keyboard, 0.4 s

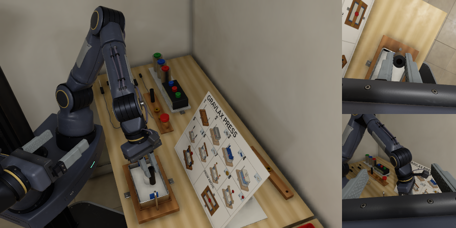R -264 496 476, 49 7 87, 86 -19 -47, 110. L -98 769 597, 23 94 -26, -78 1 -63, 19. Base. Camera 993, -3 67 74, 100 5 0

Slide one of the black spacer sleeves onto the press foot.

L> d4 f14 s12 k1 e4 x19
